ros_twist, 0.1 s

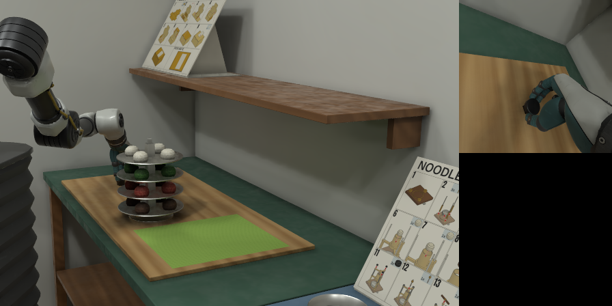R 683 -163 43, 0 0 -100, 100 -8 0, 28, tips 15 24 125, 24 66 126, 6 67 125, -10 40 65, -21 39 59. Base. Camera -1133 -776 540, 97 14 -22, 14 -99 1

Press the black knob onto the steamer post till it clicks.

twist: {linear: {x: 0.001, y: -0.001, z: 0.080}, angular: {x: 0.00, y: 0.00, z: 0.00}}
gripper: {position: 0.012}
thumb: {thumb_x: 0.003, thumb_y: 0.038, thumb_z: -0.022}
index: {index_x: -0.001, index_y: -0.023, index_z: -0.010}
middle: {middle_x: -0.005, middle_y: -0.020, middle_z: -0.011}
ring: {ring_x: 0.000, ring_y: 0.000, ring_z: 0.000}
little: {little_x: 0.000, little_y: 0.000, little_z: 0.000}
cmd_vel: {linear: {x: 0.000, y: 0.000}, angular: {z: 0.00}}
